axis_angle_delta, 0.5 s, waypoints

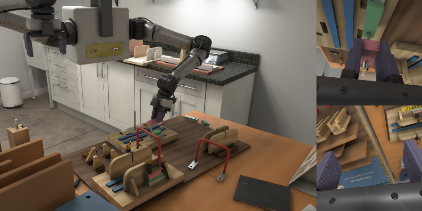R 465 -398 519, 0 0 -100, 0 100 0, 94. L 431 90 148, -1 -31 -95, 100 8 -3, 24. Base. Camera 1436 -668 698, -74 56 -36, 60 80 3

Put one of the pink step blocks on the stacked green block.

left position: -0.1 0.2 -3.8; rotation: -0.62 -0.79 0.00 2.8; gripper: 0.0
base: 0.0 0.0 0.0
